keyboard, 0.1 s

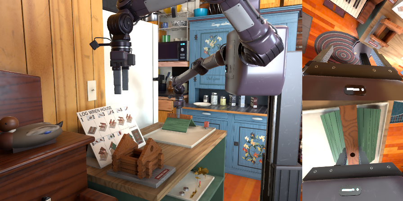R 215 392 1843, 0 100 0, 52 0 86, 30. L -98 77 808, 0 100 0, 9 0 100, 110. Base. Camera 499, 0 14 99, 100 1 0

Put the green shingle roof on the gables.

R> a3 r14 s6 x29
